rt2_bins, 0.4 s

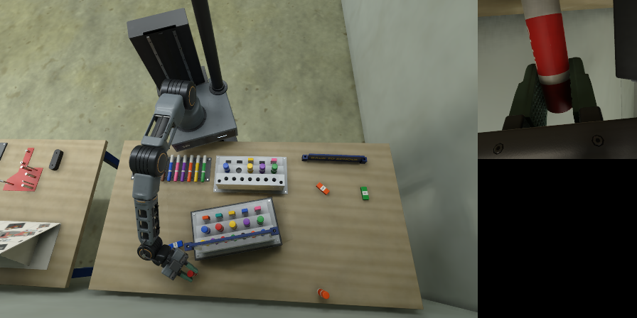R 708 -128 929, 69 63 -37, -67 74 0, 24. Base. Camera 713 121 1934, -38 4 -92, 26 96 -6

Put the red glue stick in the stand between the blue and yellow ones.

0 127 121 163 127 128 121 255 128 128 128
